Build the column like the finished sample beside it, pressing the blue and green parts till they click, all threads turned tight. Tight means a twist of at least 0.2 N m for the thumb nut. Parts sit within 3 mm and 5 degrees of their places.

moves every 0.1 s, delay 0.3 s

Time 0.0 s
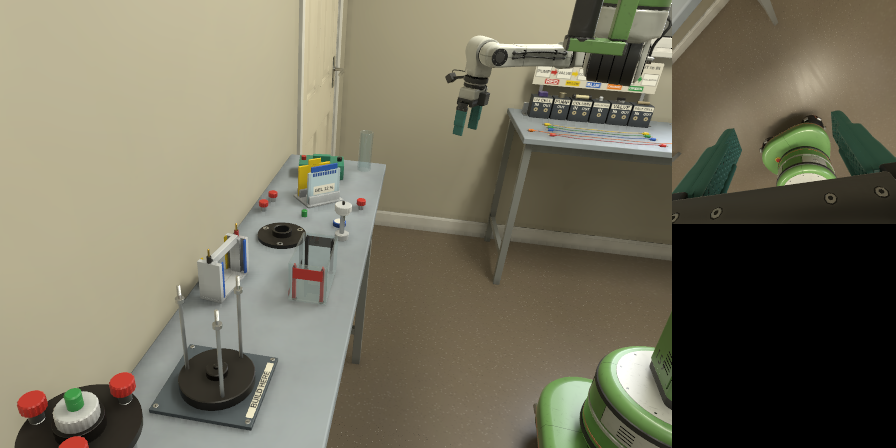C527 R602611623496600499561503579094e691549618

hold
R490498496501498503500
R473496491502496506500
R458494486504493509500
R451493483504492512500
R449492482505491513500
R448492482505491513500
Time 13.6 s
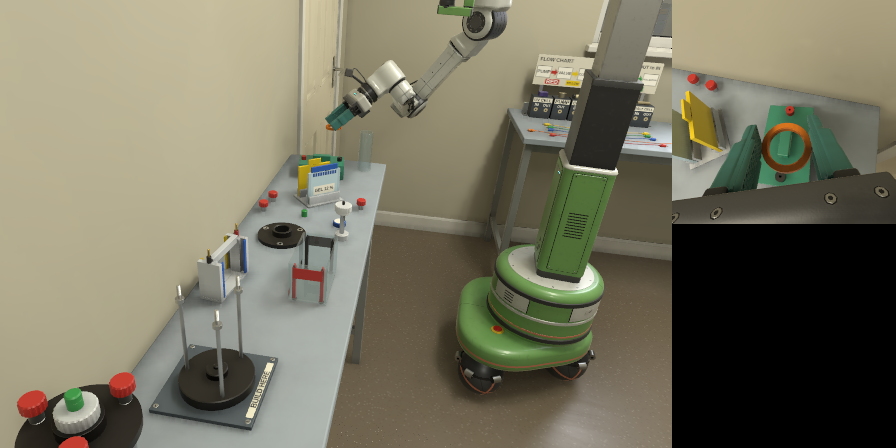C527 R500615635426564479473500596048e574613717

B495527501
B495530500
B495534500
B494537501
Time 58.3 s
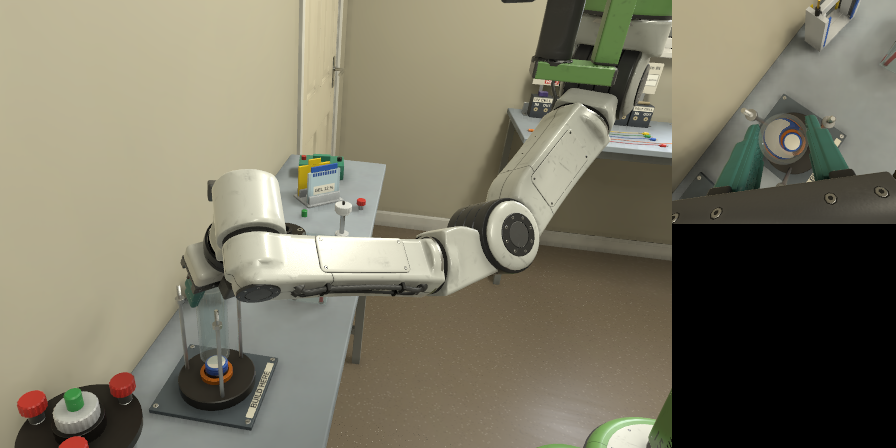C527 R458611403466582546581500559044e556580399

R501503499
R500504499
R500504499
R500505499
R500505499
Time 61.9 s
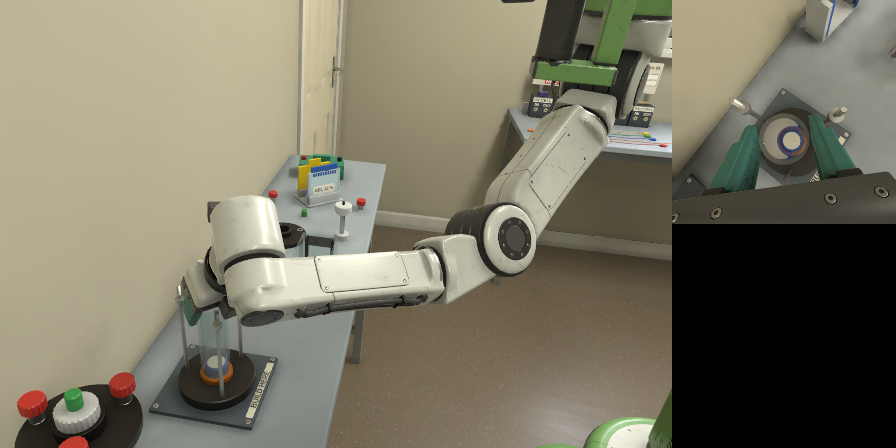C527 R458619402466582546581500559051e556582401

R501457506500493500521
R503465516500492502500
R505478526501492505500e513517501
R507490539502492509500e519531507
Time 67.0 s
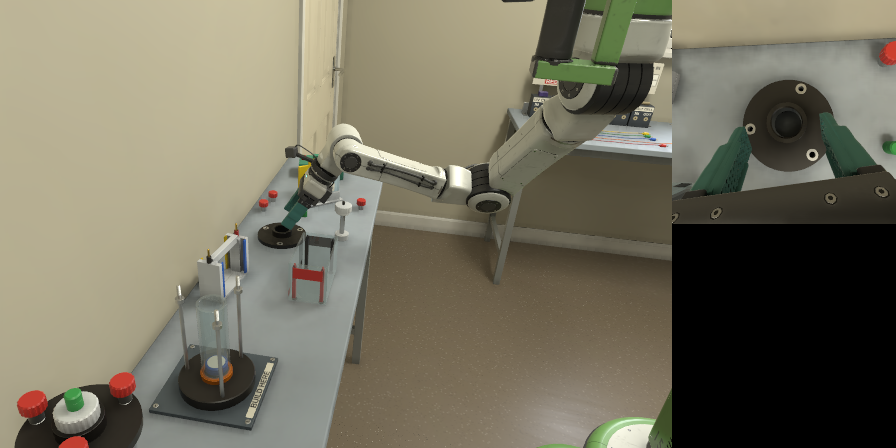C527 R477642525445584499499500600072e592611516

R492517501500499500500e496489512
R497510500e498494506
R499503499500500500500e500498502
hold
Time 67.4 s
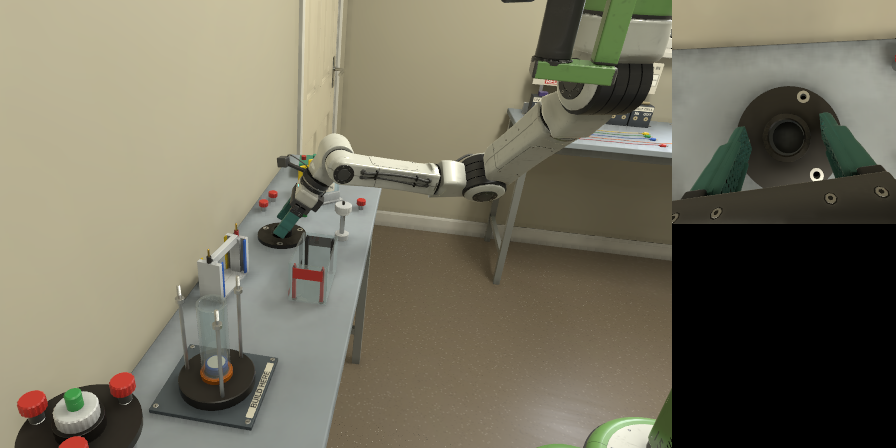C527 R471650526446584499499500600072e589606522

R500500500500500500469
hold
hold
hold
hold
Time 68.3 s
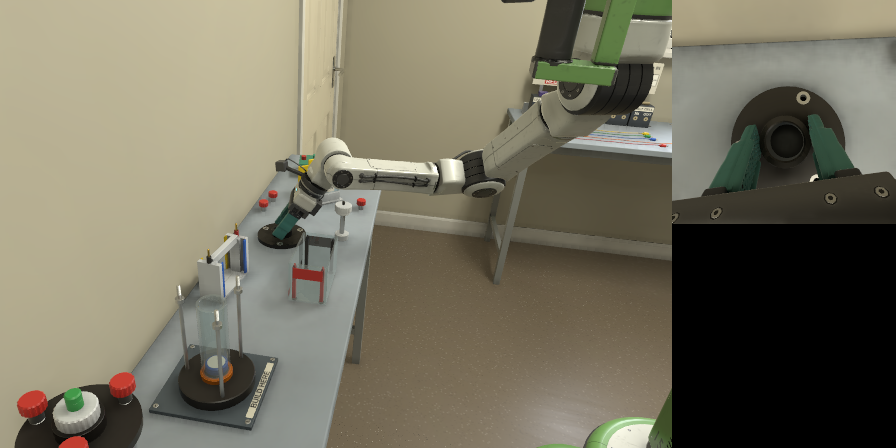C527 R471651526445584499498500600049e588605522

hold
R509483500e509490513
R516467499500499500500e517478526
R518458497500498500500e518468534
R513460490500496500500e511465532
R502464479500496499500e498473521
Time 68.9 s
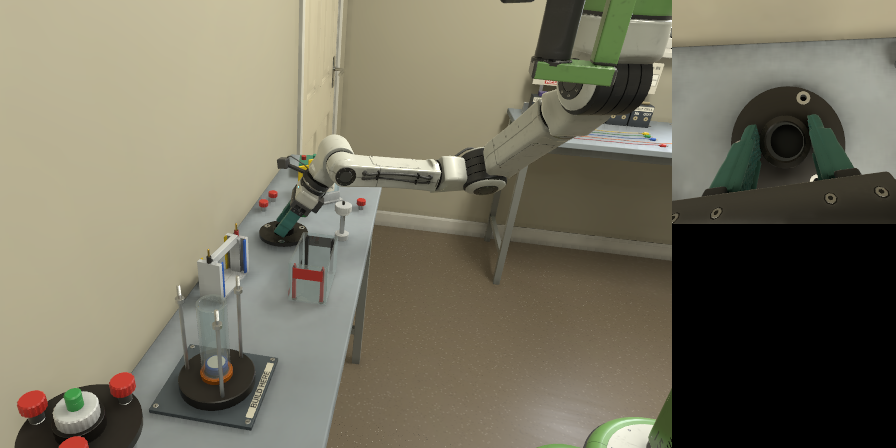C527 R473647526445584499499500600049e590604524

R492468469500496499500e485483509
R485471460500496500500e476489502
R483472457500497500500
R481472455500497500500
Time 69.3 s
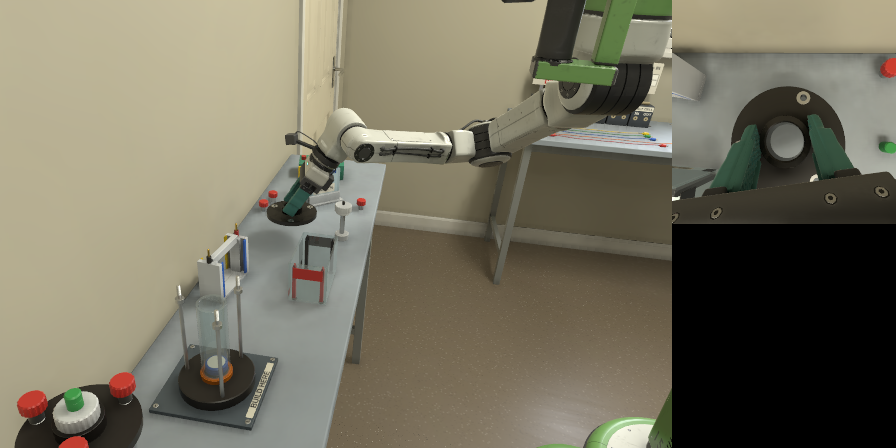C527 R476630518446584496493500600049e591590536

R481472456500496500500
R481472455500496501500
R481472456500496501500
R481472455500496500500
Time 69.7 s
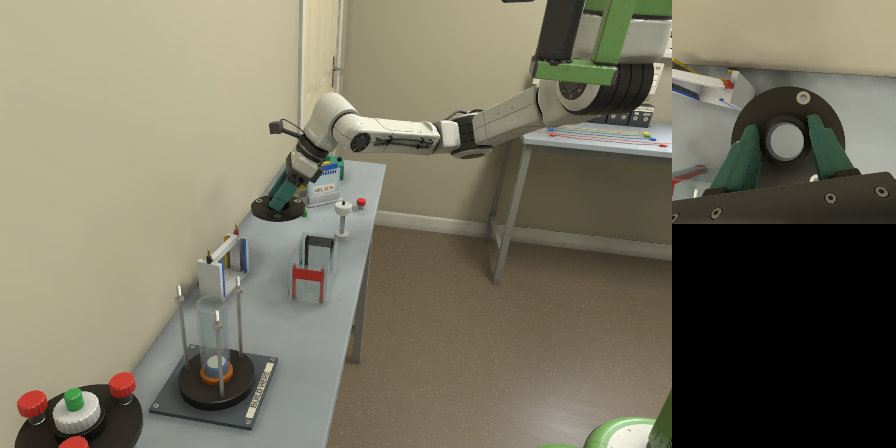C527 R469618499447584494488500599049e578586535

R482472456500496500500
R483473454499496500500
R484476453499496500500
R486479451500496500500
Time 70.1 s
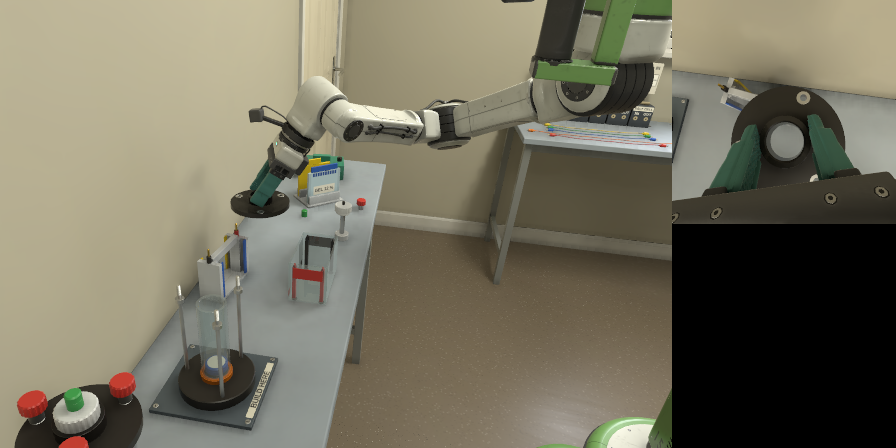C527 R462607480447584491482500598049e563579530

R489484449500496501500
R492488447500496501500
R495493446500496500500
R497496445500496500500e474503468
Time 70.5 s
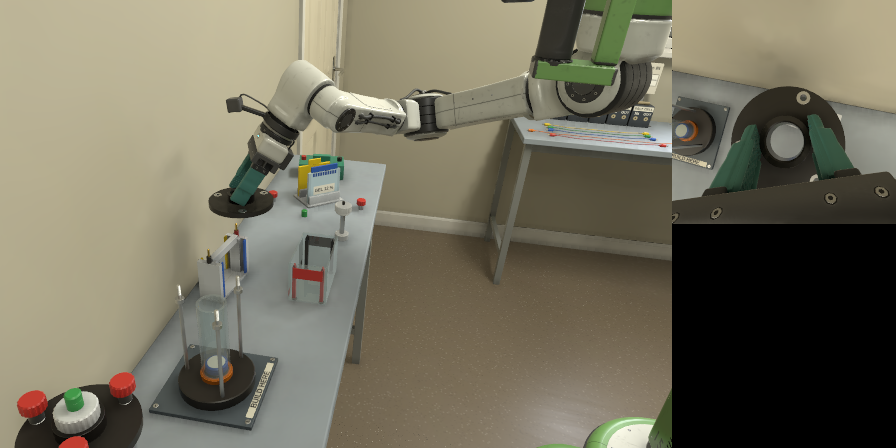C527 R457598459448584487477500597049e549573522

R498498445500496501500
R499500444500496501500
R499499445500496500500
R500500444499496500500
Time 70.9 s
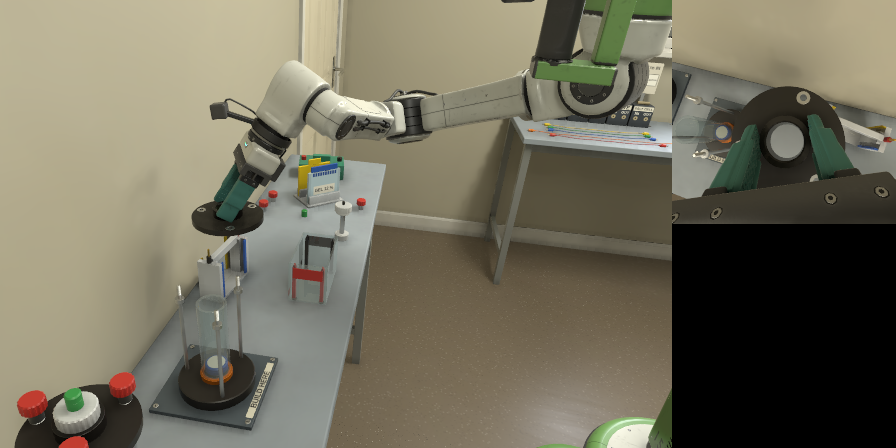C527 R456597436448584485471500596049e538573508

R500499446499496501500
R500501451500497501500
R499504460500497500500
R500513473
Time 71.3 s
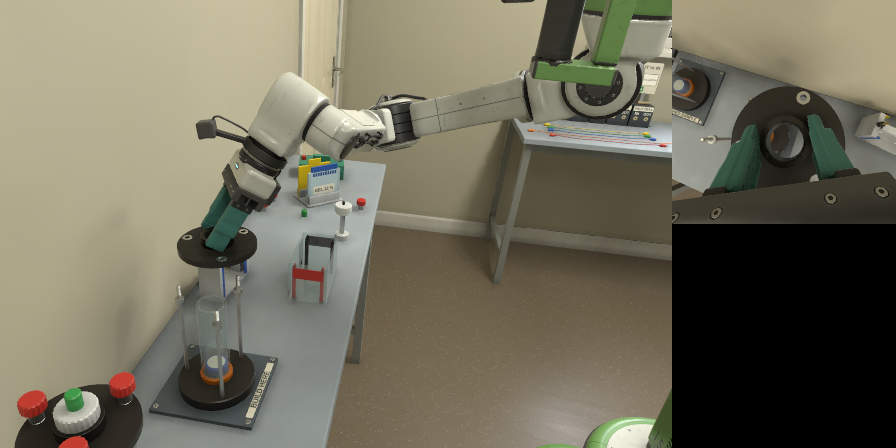C527 R457597413449584481466500594049e530572494

R501518486500498500500
R501513495
hold
R500500501
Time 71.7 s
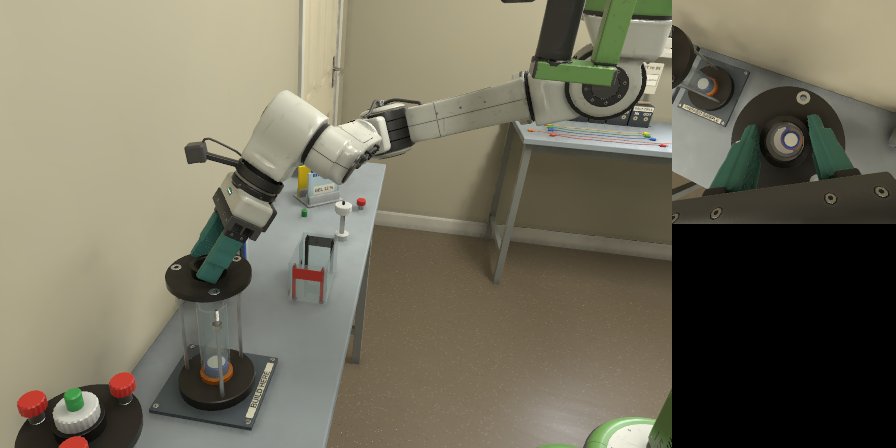C527 R457601401450584480463500593049e527571486

hold
hold
hold
R501499500
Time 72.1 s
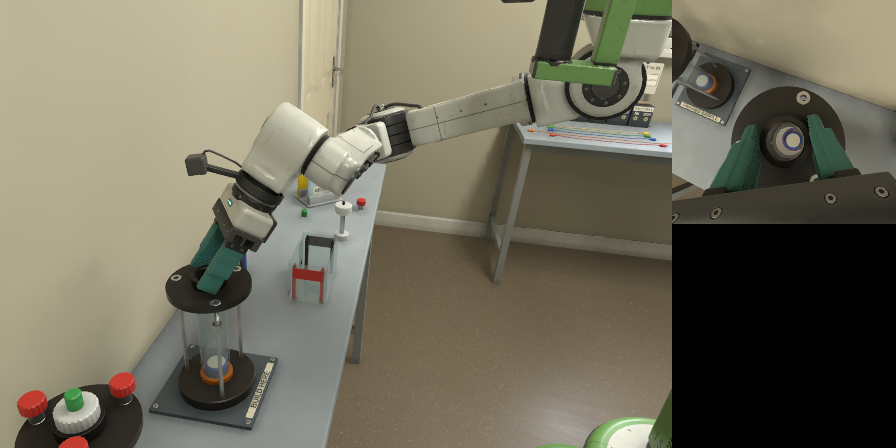C527 R458603400450584480462500593049e528573485

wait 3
R501500501
R501501501
R501502501
R501503500
R501504500
R500504500
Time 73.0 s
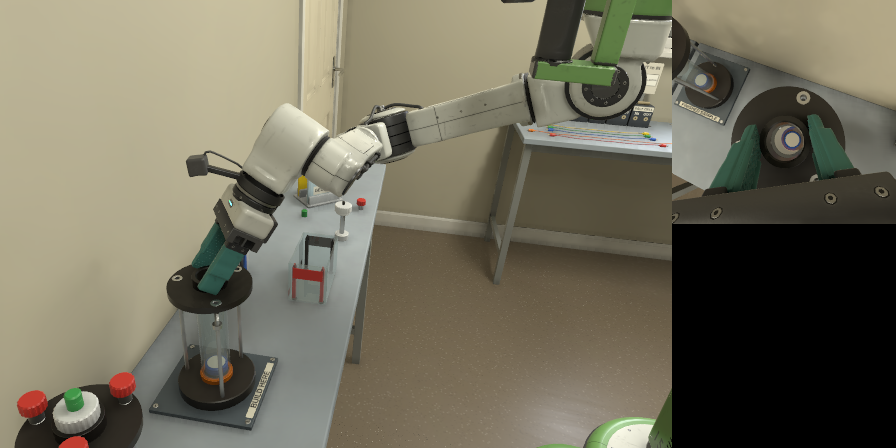C527 R458604401450584480462500593049e528574485

R500504500
R500504500
R500504500
R500504500
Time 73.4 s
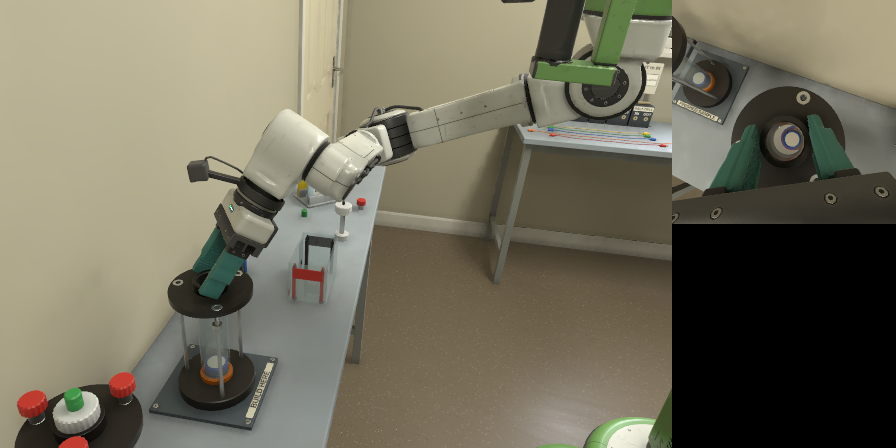C527 R458606401450584480462500593049e528575485

R501504500
R501505500
R500505500
R500505500
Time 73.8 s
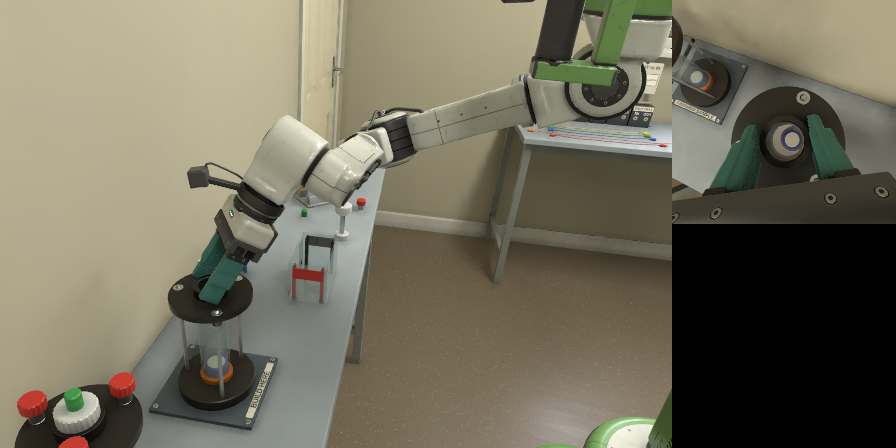C527 R458608400450584480462500593049e529576485

R501504500
R501504500
R501505500
R500499500
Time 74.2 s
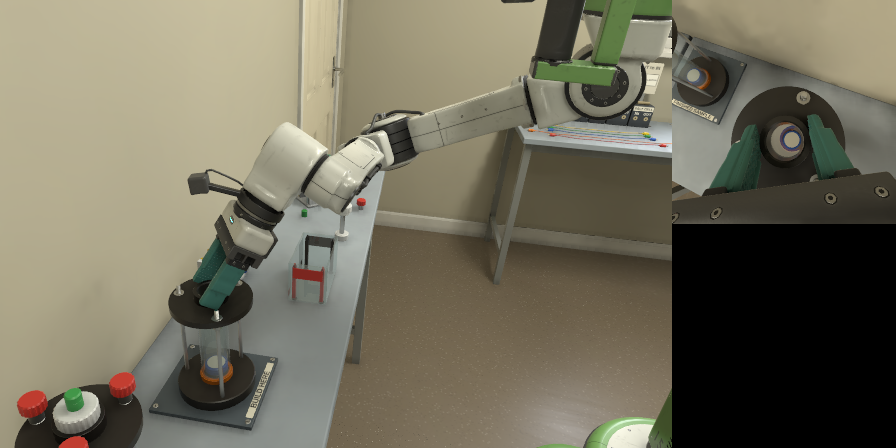C527 R458610400450584480462500593049e529577485

hold
hold
hold
hold
hold
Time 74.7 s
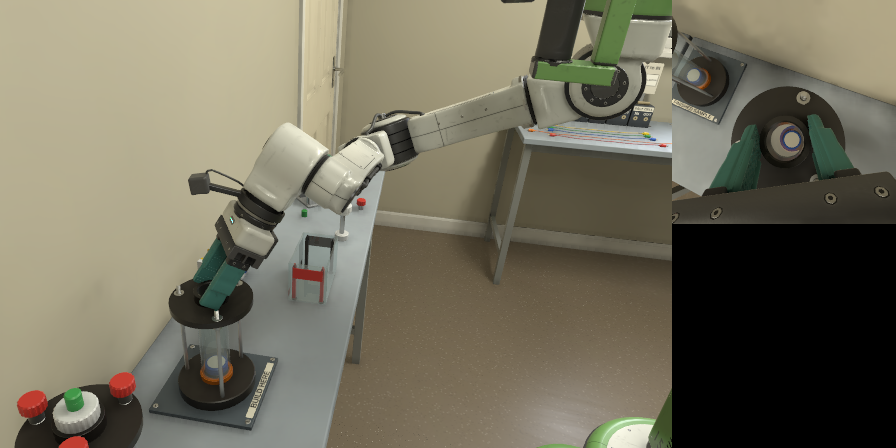C527 R458610400450584480462500593049e529577485

R501500500500500500510
R501500500500500500509
hold
hold
R500499500
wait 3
R500483501500502500500
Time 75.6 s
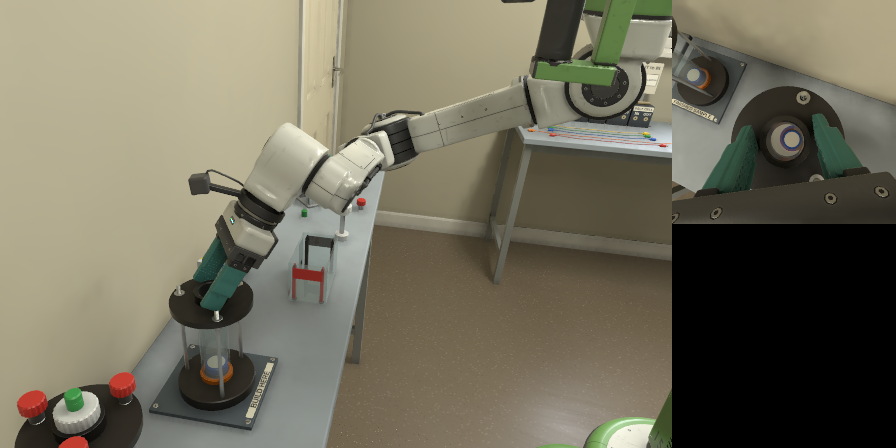C527 R458610400450584480462500593058e529577485

R501468502500503499479
R501466507500505499500
R502476514500507498500
R503487529500509498500
R504495543500510498500
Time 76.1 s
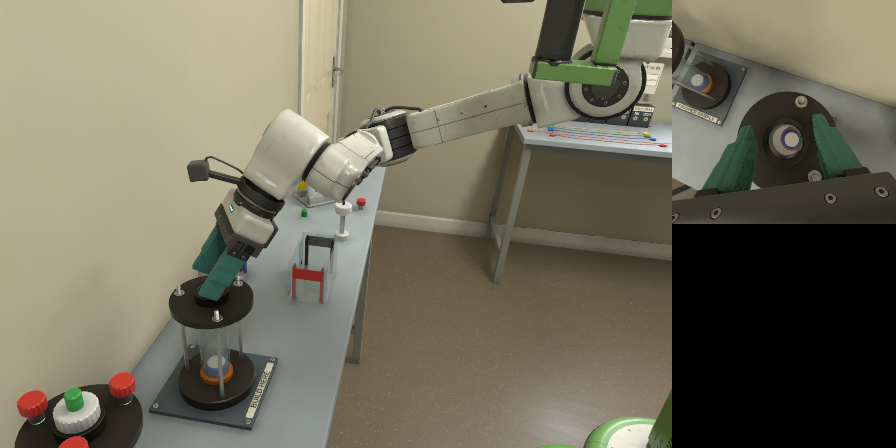C527 R458601401450584481465500594058e527572485

R504500554500511498500
R505501557500511498500
R506501558500512498500
R506500558501512498500
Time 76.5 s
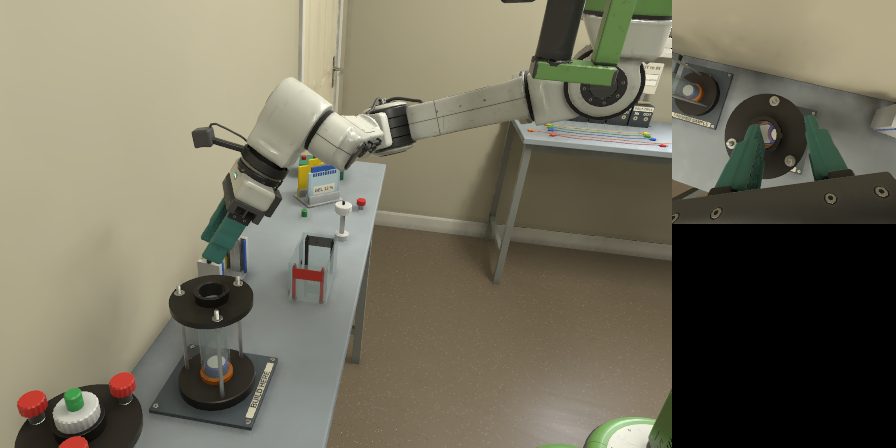C527 R459597415450586488478501597037e531573494

R505500558501512498500
R506500558501512498500
R506500558500512498500
R506500557500512498500
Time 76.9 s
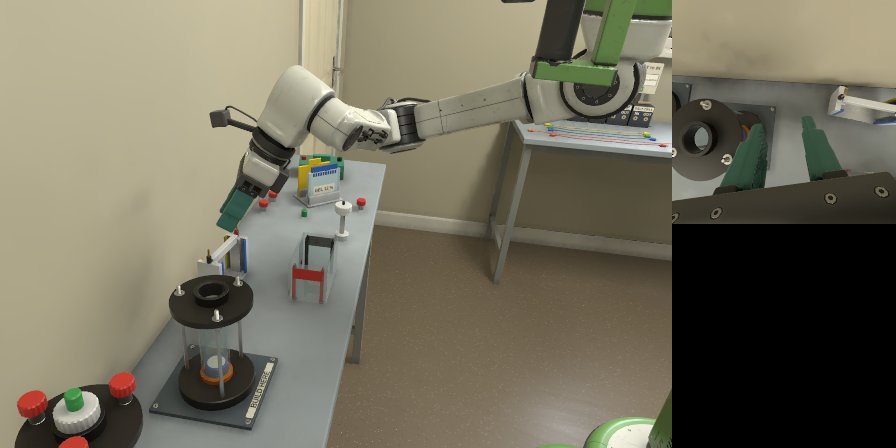C527 R460597439451587497495501600037e538575507

R506500557500512498500
R506500558501512499500
R506500558501512499500
R506500558501512499500
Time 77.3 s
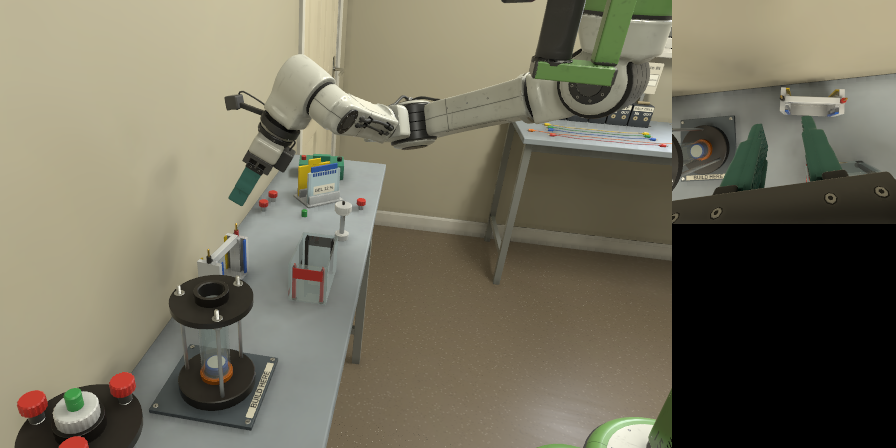C527 R461597464453588505512501599037e547577518

R506500558501512500500
R506500558501512501500
R506499557501512501500
R506499558502512501500
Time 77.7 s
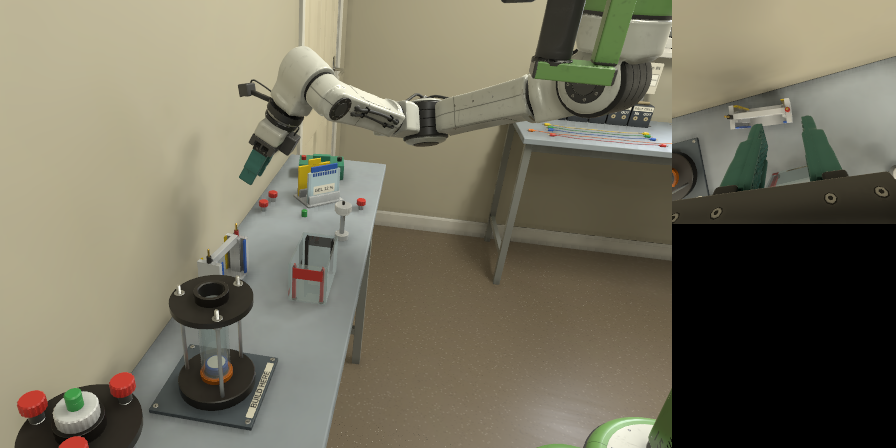C527 R462597489456589514529500596037e555577526

R506499558502512501500
R506499558501512501500
R505499557501512501500
R506499557502512501500e513492511
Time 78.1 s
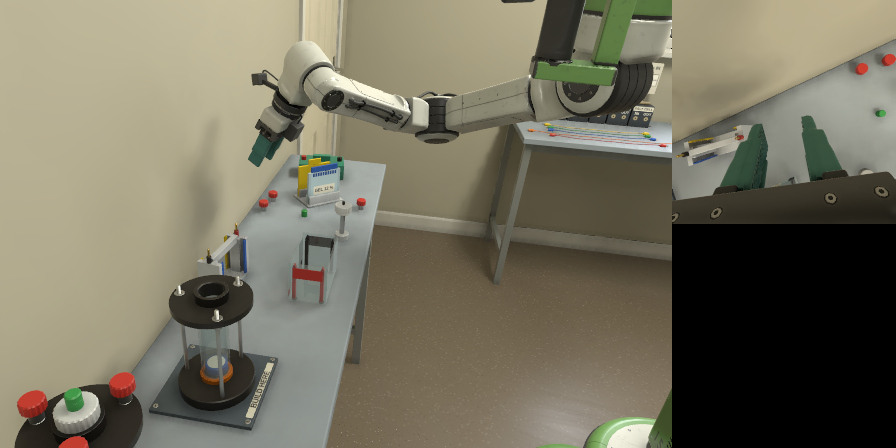C527 R464598513458588523545498589037e563577532

R506499557502512502500
R507500558502512502500
R506504556501511502500
R505508554501512501500
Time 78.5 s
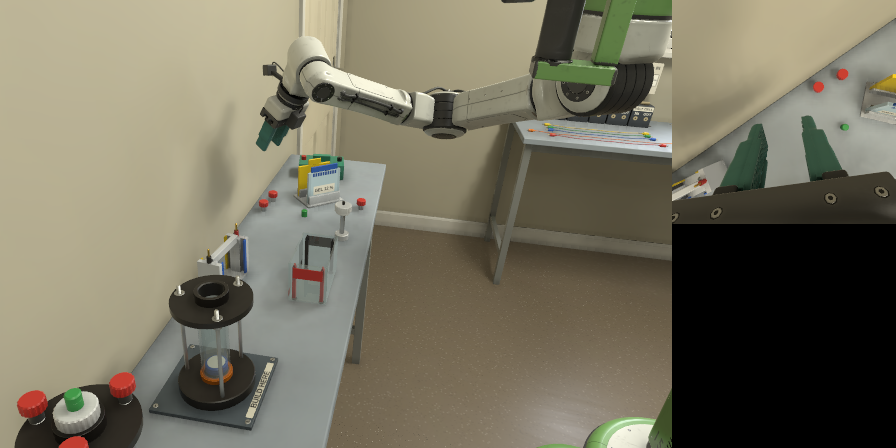C527 R465597534461587530558498581037e566575535

R504519547502511501500
R502530537502510502500
R500540524502509502500
R498544514501507502500
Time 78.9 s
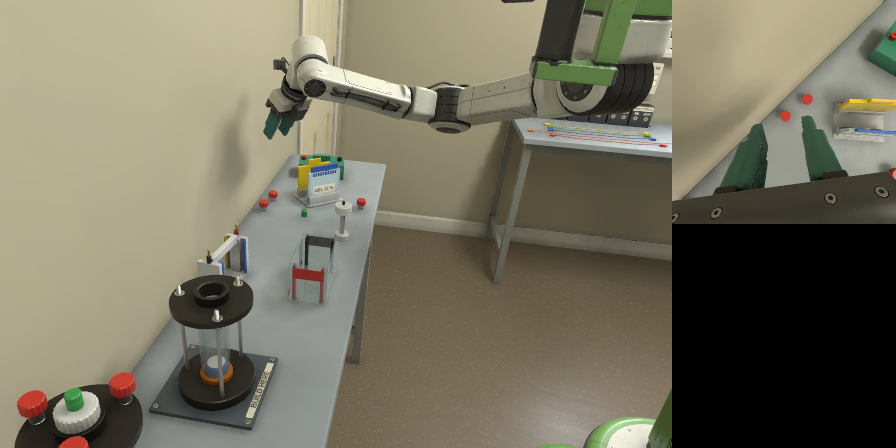C527 R466600561466585539573498568037e569573537

R498548507501505502500
R498547505501505502500
R497547503502505501500
R497546503502504501500
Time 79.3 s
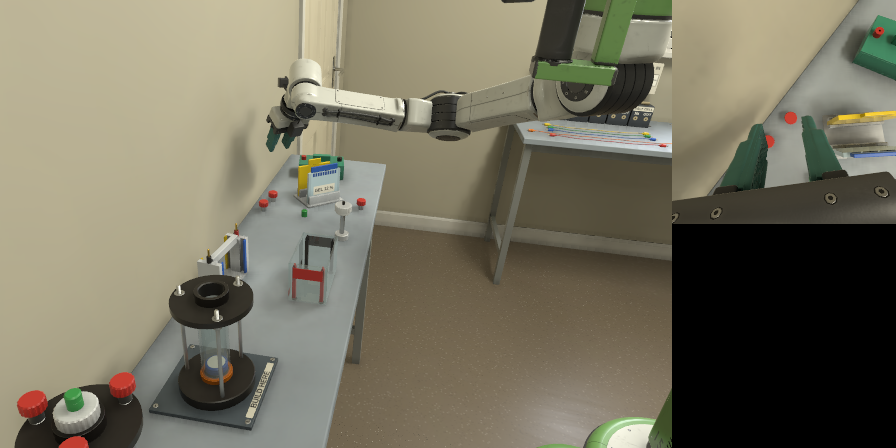C527 R466614570468584544580499560037e568578534

R498541504501504501500
R499534504500503501500
R499520502500502501500
hold
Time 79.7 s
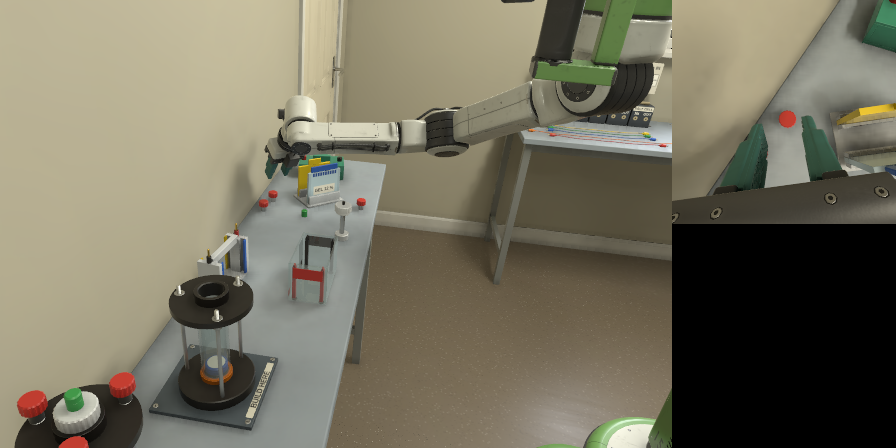C527 R465636573470582548584499553037e565586527

hold
hold
hold
R498510506
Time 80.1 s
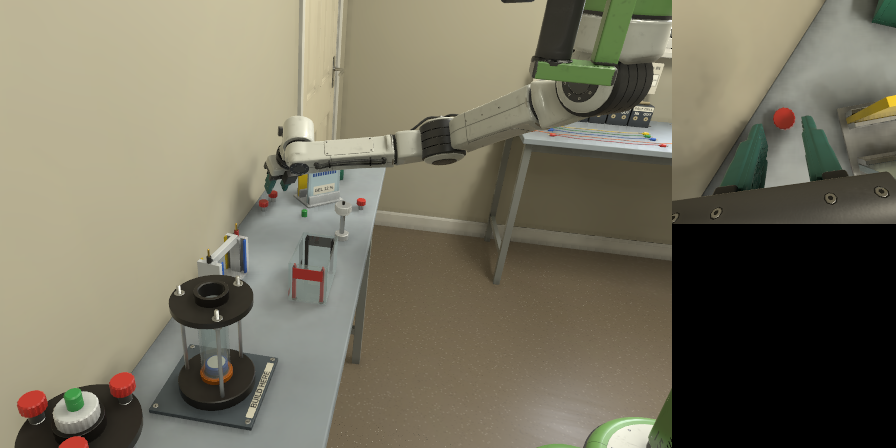C527 R464644574471582549586500551037e564588525

R495520511
R494522511
R495515509501500500500
R498508505
hold
